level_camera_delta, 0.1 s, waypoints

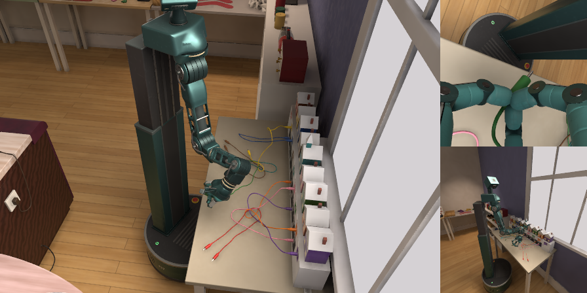R -25 1187 984, -44 81 39, 27 -30 92, 1, tips 0 -11 137, 4 3 134, -10 6 137. Base. Camera 1309, 1 67 74, 100 -2 0

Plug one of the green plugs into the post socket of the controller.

R500500500499499500499t500508494i493496495m510494492 B504500445
